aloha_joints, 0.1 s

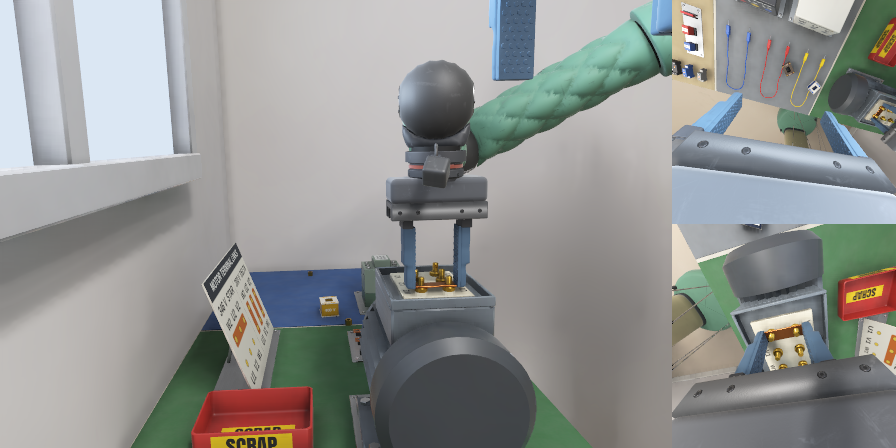R joints 58 29 -71 108 63 -100 -14, 684 -7 225, 0 0 -100, 100 -6 0, 49. L joints 81 60 -76 110 88 -97 49, 734 350 432, 0 0 -100, 0 -100 0, 110. Torso joints 871. Base. Camera 861 558 389, -10 -98 -16, -99 11 -3
[1.412, 1.053, -1.318, 1.916, 1.529, -1.701, 0.850, 1.00, 1.008, 0.500, -1.243, 1.889, 1.105, -1.745, -0.241, 0.45, 0.871, 0.000, 0.000, 0.000]

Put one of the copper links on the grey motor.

[1.412, 1.053, -1.318, 1.916, 1.529, -1.701, 0.850, 1.00, 1.008, 0.500, -1.243, 1.889, 1.103, -1.743, -0.241, 0.55, 0.871, 0.000, 0.000, 0.000]
